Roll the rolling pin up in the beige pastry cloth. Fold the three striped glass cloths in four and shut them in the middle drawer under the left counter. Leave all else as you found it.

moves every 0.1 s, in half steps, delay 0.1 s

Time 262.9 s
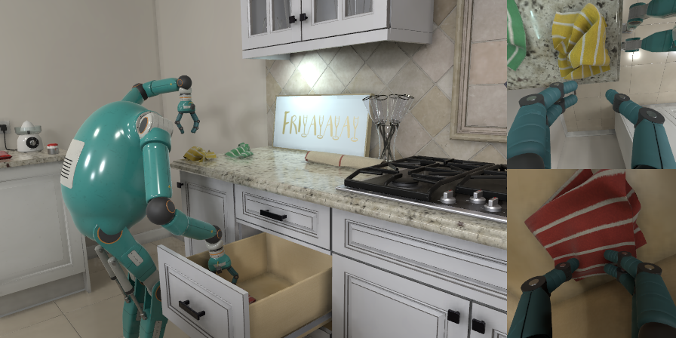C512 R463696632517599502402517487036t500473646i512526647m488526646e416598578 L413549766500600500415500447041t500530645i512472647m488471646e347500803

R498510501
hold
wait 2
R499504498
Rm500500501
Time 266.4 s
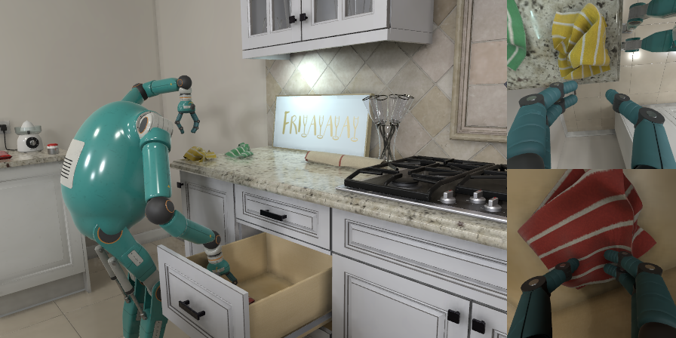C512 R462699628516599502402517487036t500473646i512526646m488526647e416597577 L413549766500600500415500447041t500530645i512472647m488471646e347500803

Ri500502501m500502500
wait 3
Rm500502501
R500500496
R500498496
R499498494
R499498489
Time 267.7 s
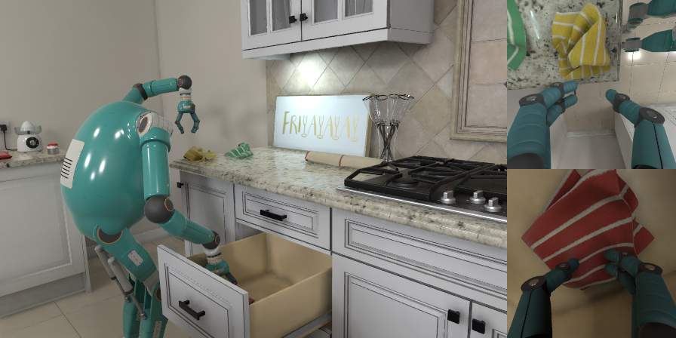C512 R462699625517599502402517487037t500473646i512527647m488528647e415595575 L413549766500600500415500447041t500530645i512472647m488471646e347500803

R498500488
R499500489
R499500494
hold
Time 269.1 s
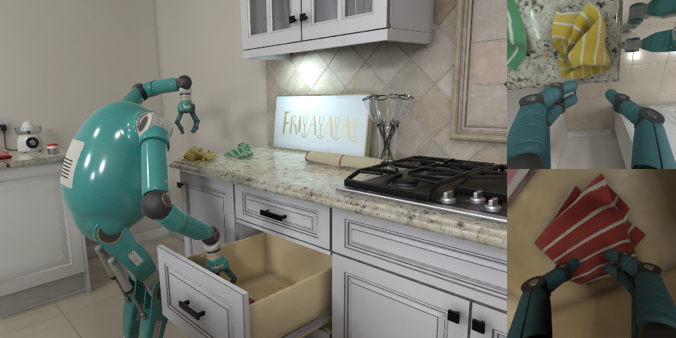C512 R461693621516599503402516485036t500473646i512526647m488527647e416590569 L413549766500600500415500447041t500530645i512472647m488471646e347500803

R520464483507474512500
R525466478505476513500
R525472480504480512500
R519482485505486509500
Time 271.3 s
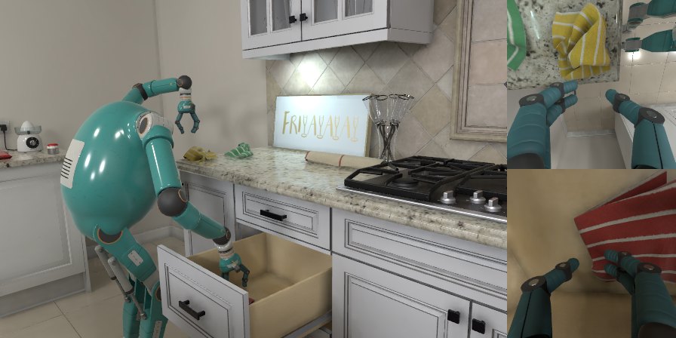C512 R476693628523596513416527453036t500473646i512526647m488527647e427589572 L413549766500600500415500447041t500530645i512472647m488471646e347500803

R503530505
R502522504
R499512498
hold
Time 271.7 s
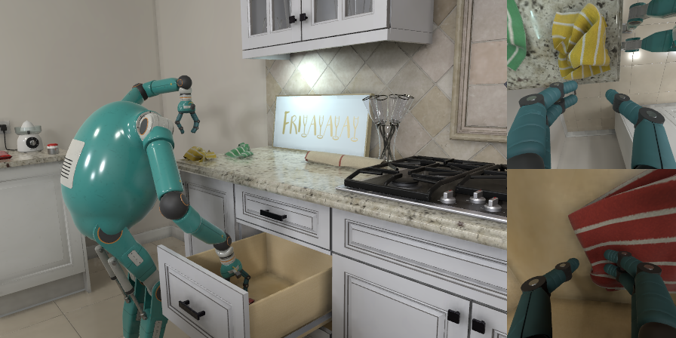C512 R476698630523596513416527453036t500473646i512526647m488526647e428593576 L413549766500600500415500447041t500530645i512472647m488471646e347500803

Rm500501500
hold
R501502502i500501500
R505502504501500497500
R511502508
R517502516503500496500i500501500e497512511
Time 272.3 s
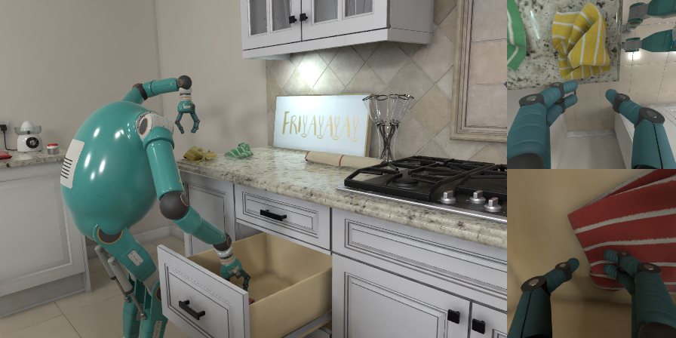C512 R477698630524596513416527453035t500473646i512526647m488525646e428593576 L413549766500600500415500447041t500530645i512472647m488471646e347500803

R523502522503500494500m500502501
R528502528504500491500
R535500531504500491500
R536500533504500491500m500503501
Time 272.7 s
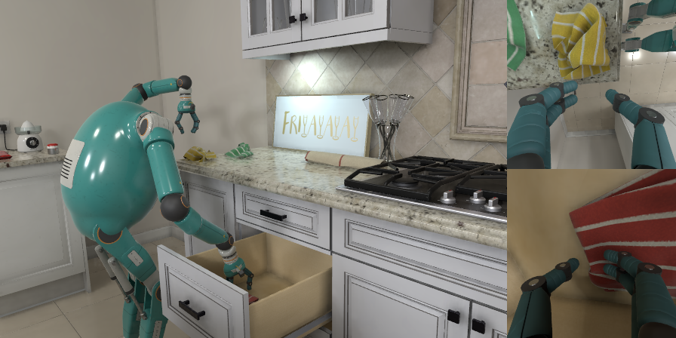C512 R481698634527595516417532453035t500473646i512526646m488525646e428596579 L413549766500600500415500447041t500530645i512472647m488471646e347500803

R536502533505500493500
R536502533505500493500
R535502531504500491500
R534502534504500491500
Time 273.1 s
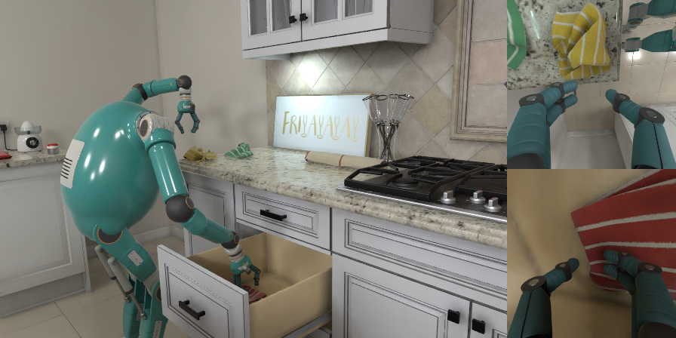C512 R488698640532593518419537454036t500473646i512526646m488525646e432598584 L413549766500600500415500447041t500530645i512472647m488471646e347500803

R534502534504502491500e501518531
R536502533504502491500m500503501e501520531
R536502533504500491500e507516530
R535504531504500491500e509514529
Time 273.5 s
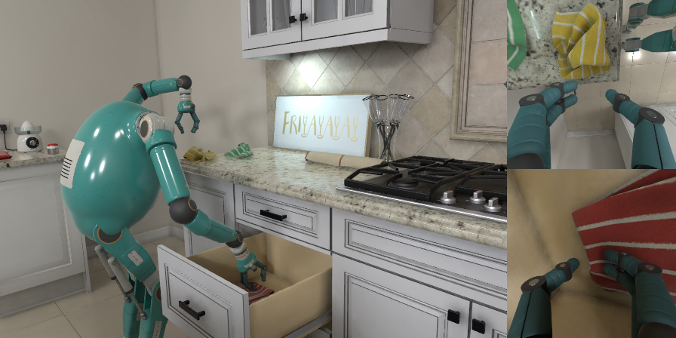C512 R496697648538590521421543456036t500473646i512526646m488525646e433602590 L413549766500600500415500447041t500530645i512472647m488471646e347500803

R536502533506500490500m500504502e508512532
R534504534506500490500e509512534
R533504532504500491500e509512534
R528504528503500494500i500502501e507512530
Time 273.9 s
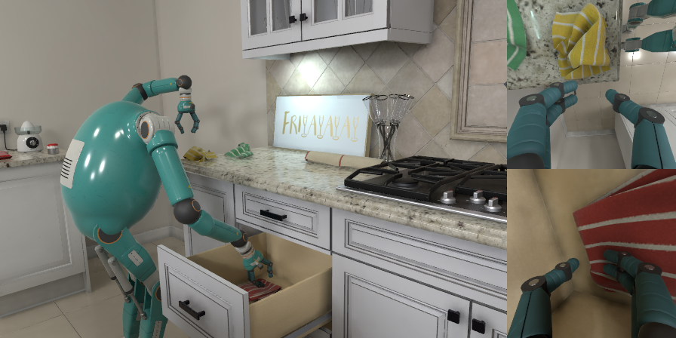C512 R504697656544586525425551458035t500473646i512526646m488525646e435604596 L413549766500600500415500447041t500530645i512472647m488471646e347500803

R525504525503500494500m500505502
R521504518
R513506511503502496500
R507506505m500506501
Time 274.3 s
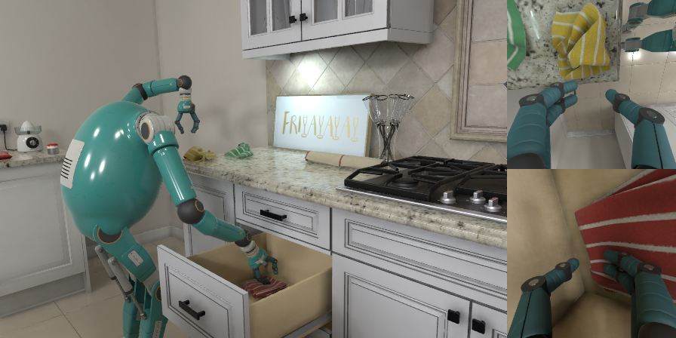C512 R510696661547584527427555459035t500473646i512526647m488525647e438605601 L413549766500600500415500447041t500530645i512472647m488471646e347500803

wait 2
Rm500507501
hold
R503506501501500497500
R506504503503500496500
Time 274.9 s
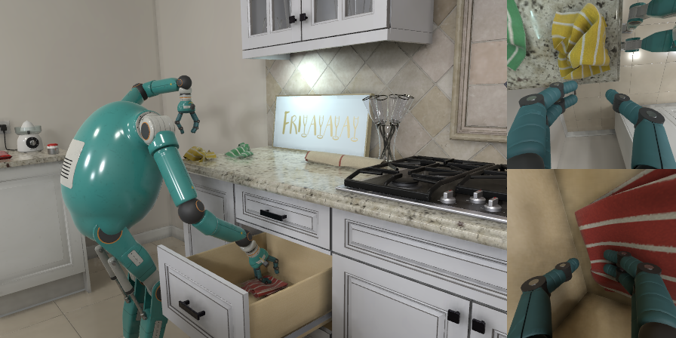C512 R511696662548583527427556460035t500473646i512525647m488525646e438606602 L413549766500600500415500447041t500530645i512472647m488471646e347500803

R507504505502500495500
R507504505503500494500i500503501
R507504505503500494500i500502500
R506504503i500502500
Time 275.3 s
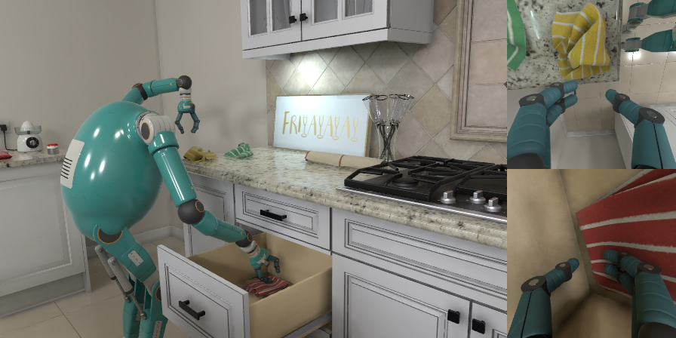C512 R512696663551581529429559460036t500473646i512526647m488526646e437606603 L413549766500600500415500447041t500530645i512472647m488471646e347500803

hold
hold
R502506499
Rm500505502
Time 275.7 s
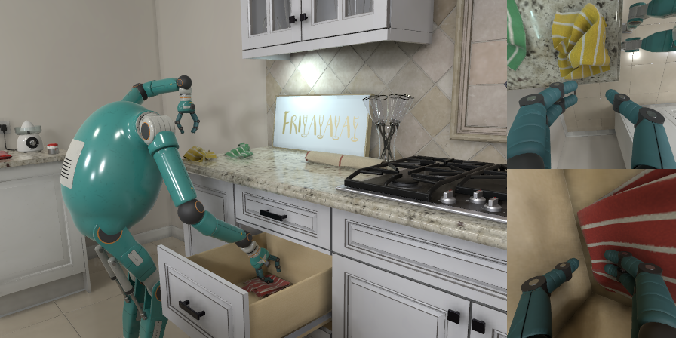C512 R513696664552580530430560461037t500473646i512527647m488527646e437607604 L413549766500600500415500447041t500530645i512472647m488471646e347500803

hold
R499504498
R494494494501502497500
R489480488i500501500
R480466479500498500500i500499500
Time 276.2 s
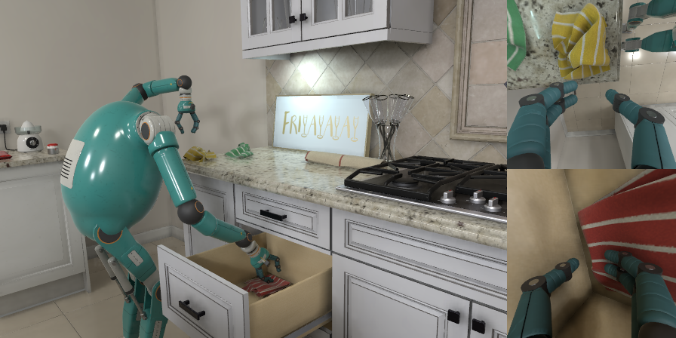C512 R513695664553580530431560461037t500473646i512527647m488528648e436607603 L413549766500600500415500447041t500530645i512472647m488471646e347500803

R474456473499496503500m500499499
R468456469498496505500m500496499
R466458466497494508500
R465462460497492508500m500497499e497462438
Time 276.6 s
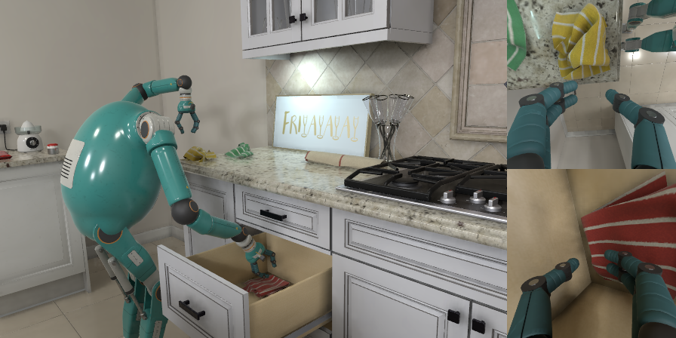C512 R508688659551581530430559459038t500473646i512527647m488530648e433603592 L413549766500600500415500447041t500530645i512472647m488471646e347500803

R467466454497492506500m500498499e494460442
R466470452495492507500e497456443
R466472452497492508500e499454446
R471482459499494507500
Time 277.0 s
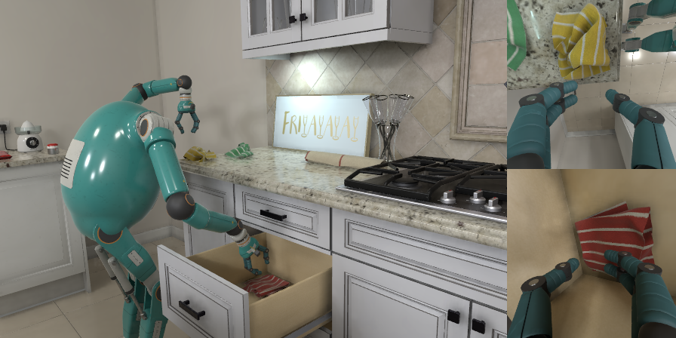C512 R499679649544585530429553453036t500473646i512526647m488526647e432594579 L413549766500600500415500447041t500530645i512472647m488471646e347500803

R480490470497496504500
R489496483
hold
hold
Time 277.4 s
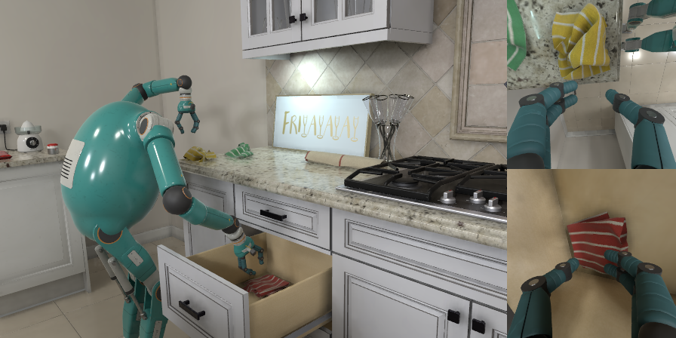C512 R494677642540587530429550450036t500473646i512526647m488526647e432588572 L413549766500600500415500447041t500530645i512472647m488471646e347500803

hold
R498500496501498502500t500509500i500491500m500492500 Lt500498500i500502500m500502500
R494500494501494502500t500513500i500488500m500488500 Lt500489497i500508498m500508498
R493498490499490503500i500488500m500488500 Lt500497500i500502500m500502500
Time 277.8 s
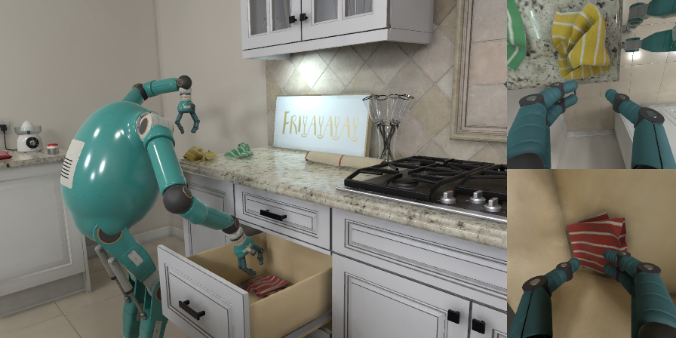C512 R493677642539587531429550450029t500477646i512523647m488523647e432587572 L413549766500600500415500447039t500529645i512473646m488472646e347500803

R490496489499488503500t500507497i500494498m500495498 Lt500488497i500509498m500509498
R488494486500486504500t500502500i500497500m500497500 Lt500503501i500499501m500499501
R483494484500482504500t500506498i500496499m500496499 Lt500503501
R482490483500478504500t500513495i500490497m500490497 Lm500497501
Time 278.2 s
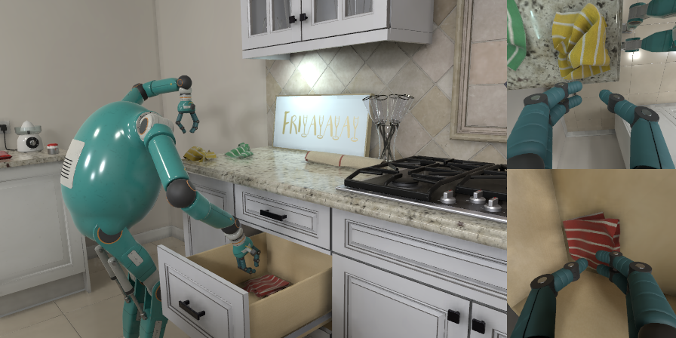C512 R491676639535588533433548444011t500486644i512514646m488515646e436581569 L413549766500600500415500447024t500520644i512479645m488478645e347500803

R477488483501476506500t500499501i500499501m500499501e553434488
R476484481499472507500t500495502i500502501m500502501e568422496
R475480479500470509500e574416506
R472474481500466509500e577410518
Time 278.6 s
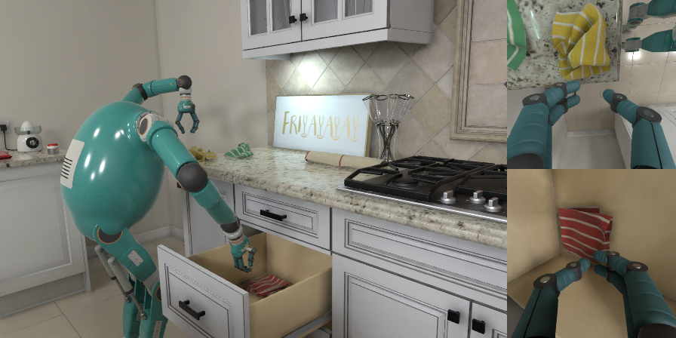C512 R486673634523589539444545431007t500488645i512511646m488512646e446568567 L413549766500600500415500447033t500526645i512476646m488476646e347500803

R474470480500466509500
R477474483498470510500
R483478489499476507500
R485480492501480506500
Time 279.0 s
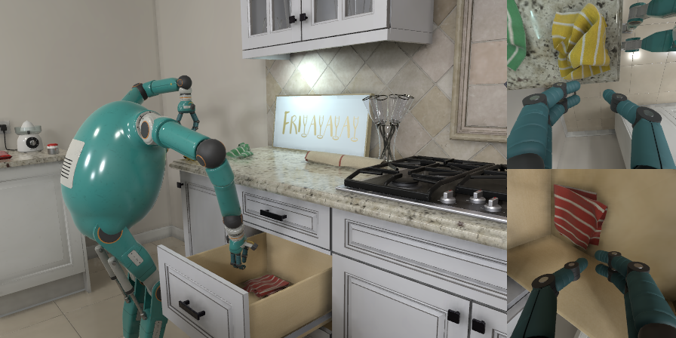C512 R481667630511590541456542420010t500486645i512513647m488513646e461550572 L413549766500600500415500447033t500526645i512476646m488476646e347500803

R484480491498480505500
R488478490498480505500
R488480490498482505500
R489480492498482505500
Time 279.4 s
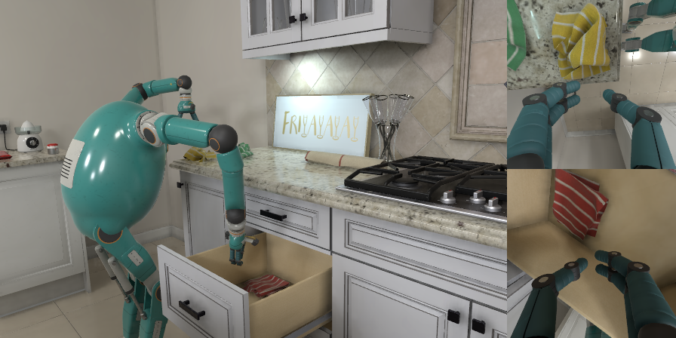C512 R479663628502591542467540415010t500486645i512513647m488513646e471540580 L413549766500600500415500447033t500526645i512476646m488476646e347500803

R488476490498480505500
R489468488498474505500e519462528
R488464486498470505500e515460524
R490464489496474502500e508462516
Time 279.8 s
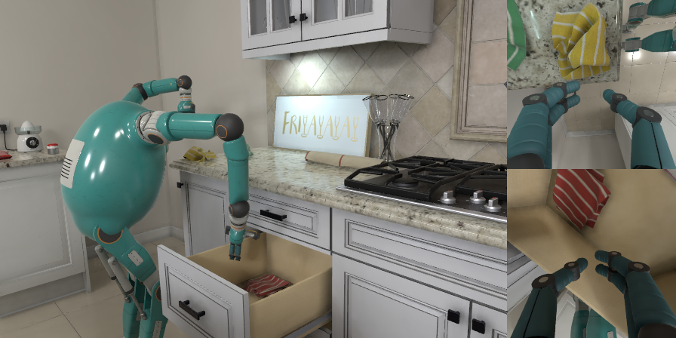C512 R476656625491591541481539410010t500486645i512513647m488513646e476532586 L413549766500600500415500447033t500526645i512476646m488476646e347500803

R494468492495478498500e502464508
R494470494496480497500e496468502 Le496492497
R494470497497482495500e489470492 Le501506502
R492470497498484496500e481476481
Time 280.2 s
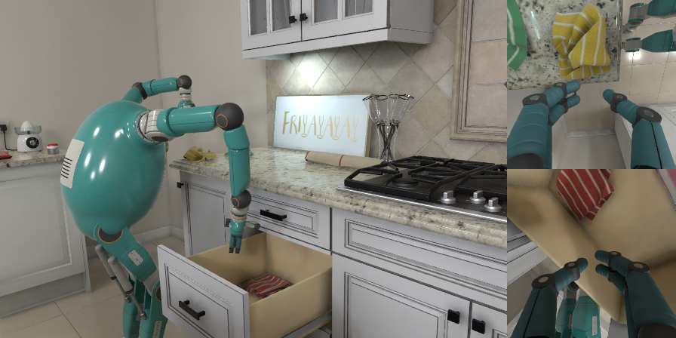C512 R474649624486592537496537407010t500486645i512513647m488513646e476523588 L413549766500600500415500447033t500526645i512476646m488476646e347499803

R498468501498486496500e476474476
R496470497495486496500e475480475
R495470498495486496500e471484470
R495468498497486495500e468484469
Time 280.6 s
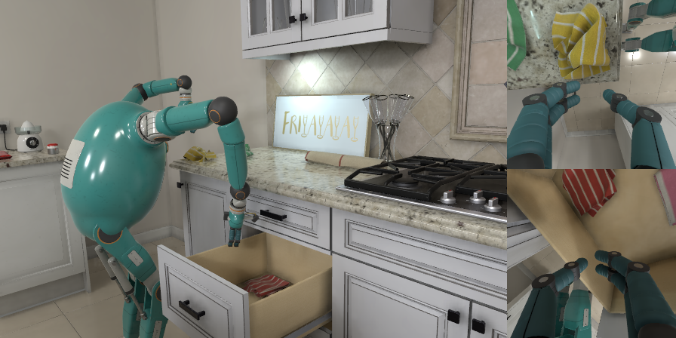C512 R472642624485593533507535407010t500486645i512513647m488513646e471518583 L413549766500600500415500447033t500526645i512476646m488476646e347500803

R493458499497482495500e455484458
R490440503496476493500e437482450
R488428504494470492500e434478451
R487418505493468490500e436472461
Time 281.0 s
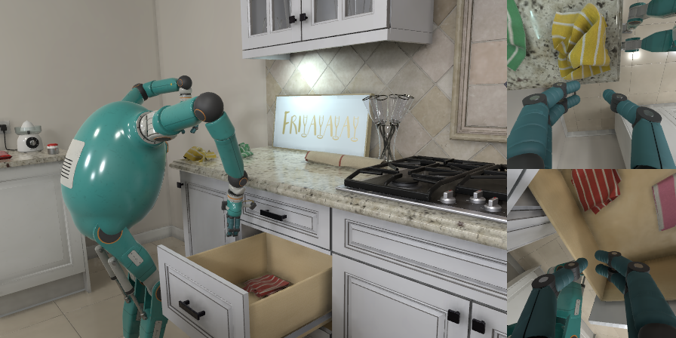C512 R470631625484594529523532408010t500486645i512513647m488513646e461514574 L413549766500600500415500447033t500526645i512476646m488476646e347500803

R489414508493466490500e443472469
R489412513493466490500
R492414520493468490500
R498410530494468489500
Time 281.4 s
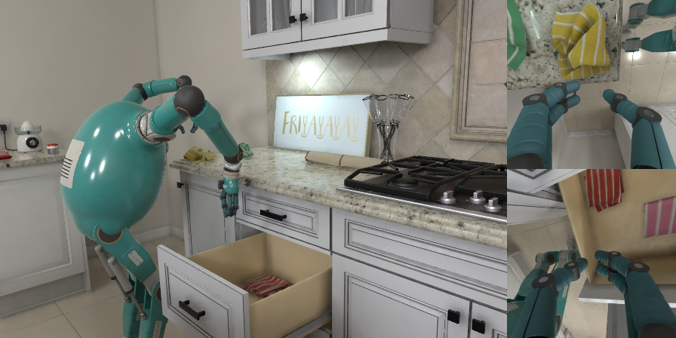C512 R468614626485597521545525414010t500486645i512513647m488513646e448509566 L413549766500600500415500447033t500526645i512476646m488476646e347500803

R502408542494468489500
R507406551493470490500
R506408558493470490500
R504414563494470489500
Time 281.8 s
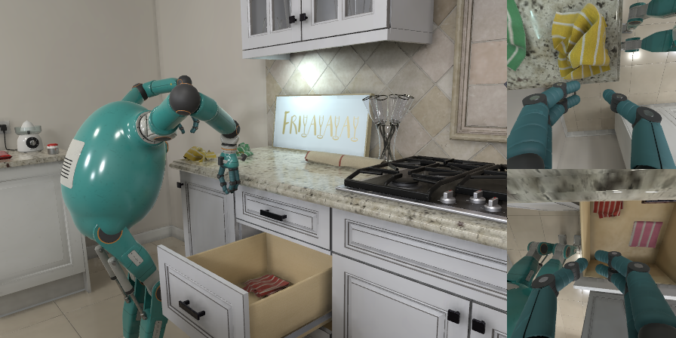C512 R468594634490599512566516426010t500486645i512513647m488513646e444508565 L413549766500600500415500447033t500526645i512476646m488476646e347500803

R500422568495470491500
R494432571495470496500
R489436578496470497500
R483440584498472496500
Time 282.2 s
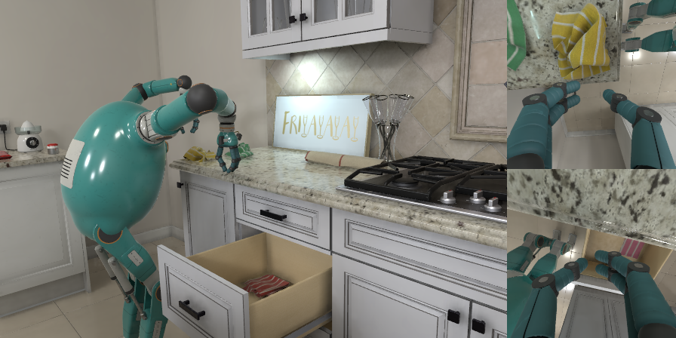C512 R468575649496600505583506445010t500486645i512513647m488513646e456508572 L413549766500600500415500447033t500526645i512476646m488476646e347500803

R477444589498472496500 L500502500
R473448594496470497500e576478605 L499506498500498500500
R468456594496472497500 L496512497500496500500
R463464592498472496500 L495518496500494500500
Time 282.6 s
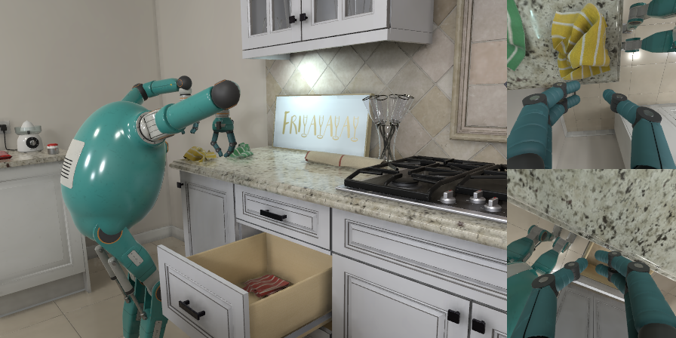C512 R464564666498600502592503461010t500486645i512513647m488513646e473505591 L413550766500600500416500446033t500526645i512476646m488476646e347500803

R459476589499472498500 L494522494500492500500
R456484584499472498500 L495526491500492500500
R454490581500474500500 L495526491500490500500
R455492578501476502500e508482597 L494526492500490500500
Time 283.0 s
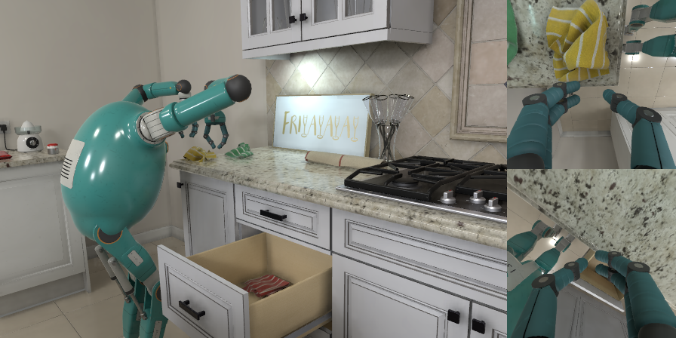C512 R454557688501600499599499484010t500486645i512513647m488513646e483501617 L412555764500600500419500441033t500526645i512476646m488476646e347502804

R459494572501478502500e502486589 L494526492500492500500
R459494564502480499500e498492582 L494526492500492500500
R464498555503482501500e494498574 L495526491500492500500
R467498549501484502500e492498563 L495526491500490500500
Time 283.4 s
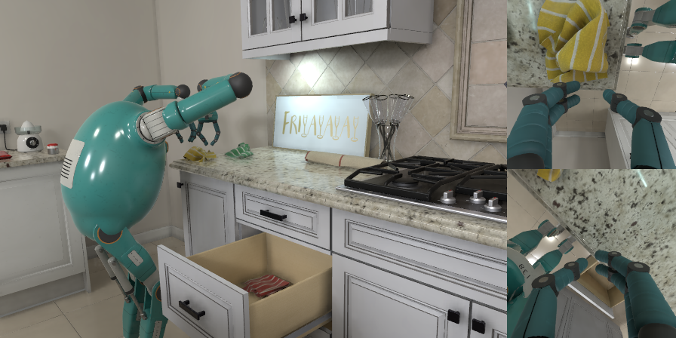C512 R445556703501600500600499501010t500486645i512513647m488513646e484498638 L410561763500600500423500436033t500526645i512476646m488476646e347503804

R471496543501486502500e491496552 L494524492500490500500
R473500535500490500500 L494524494500492500500
R478500527500492500500 L496520493500494500500
R486500521500494500500 L497514495500496500500
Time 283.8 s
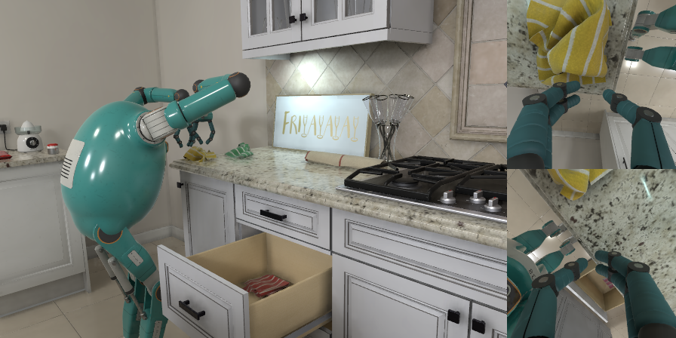C512 R439556712500600499600500510010t500486645i512513647m488513646e482497651 L409566761500600500428500431033t500526645i512476646m488476646e347505805

R491500514503496501500 L498510496500496500500
hold
hold
hold
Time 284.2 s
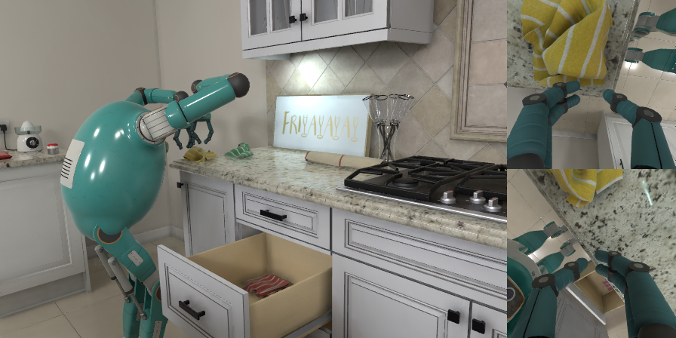C512 R438555714500600500599500512010t500486645i512513647m488513646e481497654 L409568760500600500429500429033t500526645i512476646m488476646e348506805

L497506504
L497514506
L495524507
L495528507
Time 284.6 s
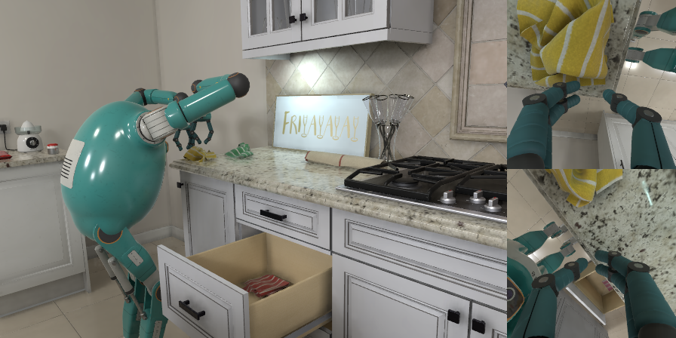C512 R438556714500600500599500512010t500486645i512513647m488513646e481497654 L408570761500600500429500429033t500526645i512476646m488476646e347506805

L498530505
L501532502
L502532499e507508501
L501530497e507504501
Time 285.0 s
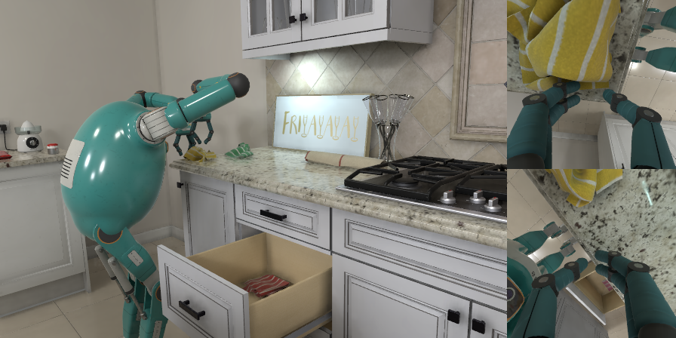C512 R438556714500600500599500512010t500486645i512513647m488513646e481497654 L408577762500600500429500429033t500526645i512476646m488476646e347509806

L503522494
L505516493
L504508495
L501504497
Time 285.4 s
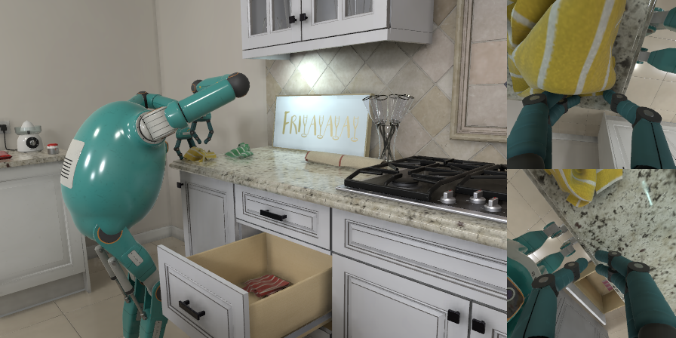C512 R438555714500600500599500512010t500486645i512513647m488513646e481497654 L409581761500600500429500429032t500526645i512476646m488476646e349510806

Lm500499501
hold
Li500499501
Lt500496500i500503501m500503501
L501504502i500504500m500504500
L504504503t500496500i500505500m500504500
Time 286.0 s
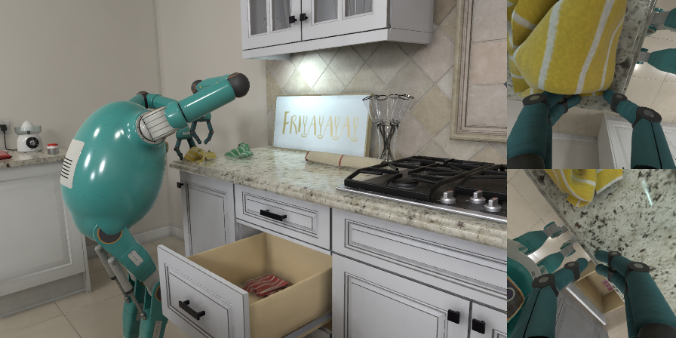C512 R438556714500600500599500512010t500486645i512513647m488513646e481497654 L409581761501600501429501429032t500526645i512476646m488476646e349510806

L504504503t500496500i500505500m500505500
L502504504t500496500i500504500
L502504504t500496500i500504500m500504500
L502504504t500496500i500504500m500504500
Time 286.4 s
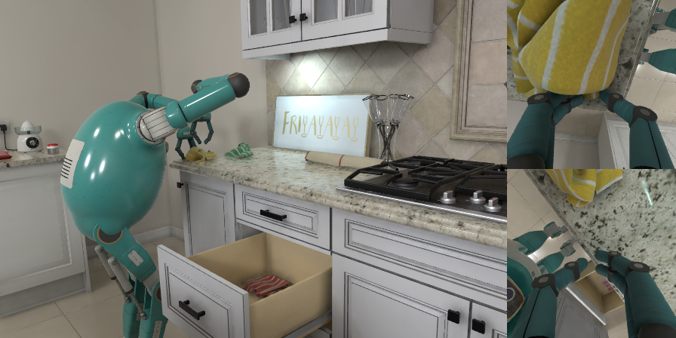C512 R438556714500600500599500512010t500486645i512513647m488513646e481497654 L410581761501600501429501429022t500520645i512481646m488481646e350511806

L502504504t500496501i500504501
L502504504t500496500m500503501
L502504504t500495500i500504501m500503501
L505504504t500494499i500505500m500504500
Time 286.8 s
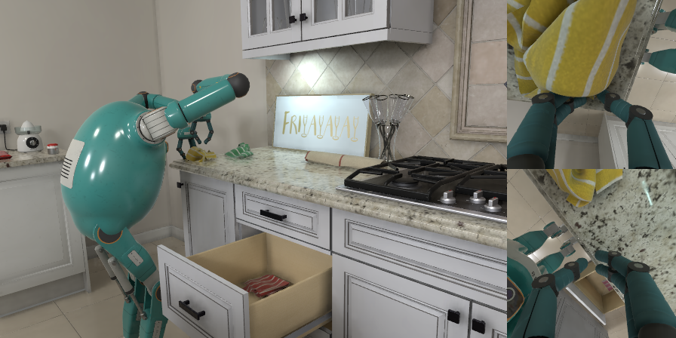C512 R438555714500600500599500512010t500486645i512513647m488513646e481497654 L410581762500600500429501429013t500516646i512486646m488486646e350511806

L503504505t500495500i500505500m500504500
L502504504t500495500i500504500m500504500
L501504502i500504501m500503501
Lt500495500i500504501m500504501
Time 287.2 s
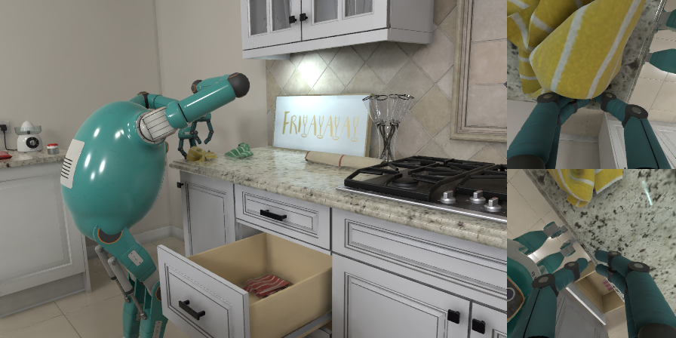C512 R438556714500600500599500512010t500486645i512513647m488513646e481497654 L411581763500600500429500429002t500510646i512492646m488491646e350511806

Lt500494499i500505500m500504500
Lt500495499i500506500m500505500
Lt500498498i500501499m500506499
Lm500507499
L498506501498500501500t500492497i500506498m500505498
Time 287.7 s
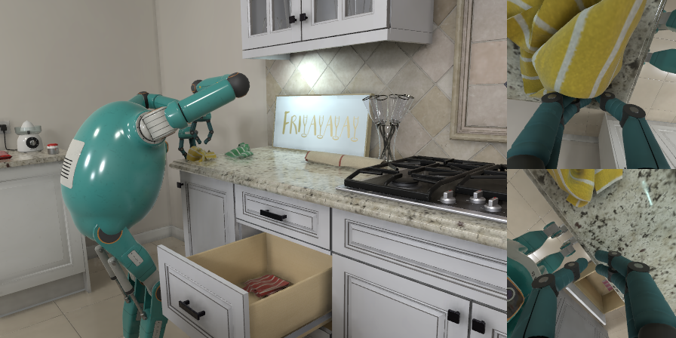C512 R438556714500600500599500512010t500486645i512513647m488513646e481497654 L411581763501600500429501429000t500511647i512494648m488493648e350511806

L498502501495500498500t500481491i500514494m500511494
L496496502490500494500t500472485i500521490m500518490
L496488505485502488500t500470482i500523487m500521488
L495482507482502483500
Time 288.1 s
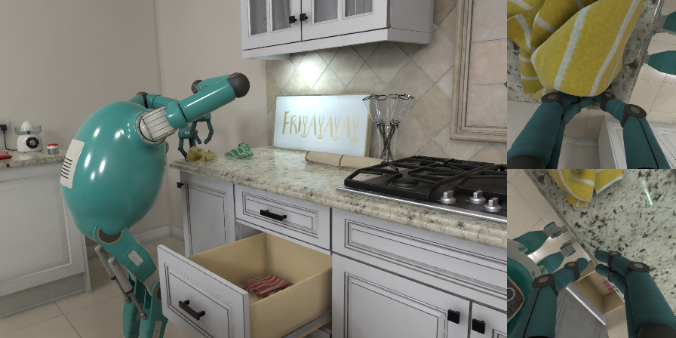C512 R438556714500600500599500512010t500486645i512513647m488513646e481497654 L411580763502600497429499429000t500510646i512494647m488495647e347511807

L491482509480502483500
L489484510480502483500
L486484512480502483500
L481484512480502483500
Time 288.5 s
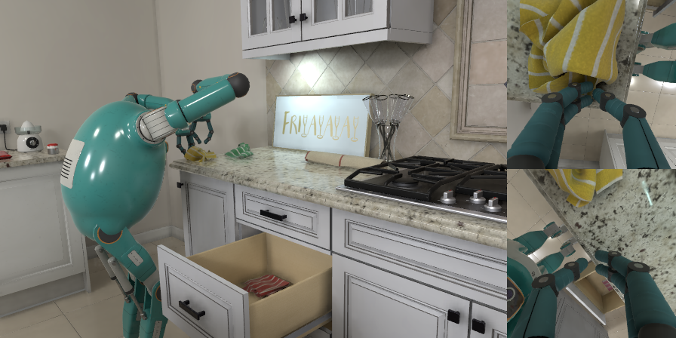C512 R438555714500600501599500512010t500486645i512513647m488513646e481497654 L410577764513598484428498431000t500510646i512495647m488495647e333512807

L478486514480502483500
L476490515481502485500
L480492513485502488500
L485494510489502492500
